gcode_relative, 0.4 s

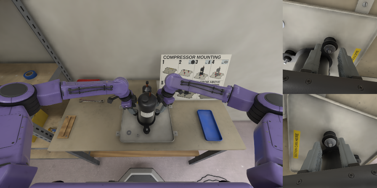R 496 -109 57, -12 22 -97, -87 -49 0, 38. L 489 49 56, -1 -24 -97, 100 -3 0, 38. Base. Head 0 52. Camera 126 0 667, 62 0 -79, 0 -100 0

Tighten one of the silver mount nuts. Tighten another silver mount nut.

T1 G91 G1 X1.8 Y1.2 Z-3.9 A-0.5 B-0.4 C9.6 S26.0
T2 G91 G1 X-1.8 Y-0.7 Z-2.8 A0.5 B0.0 C8.8 S26.0
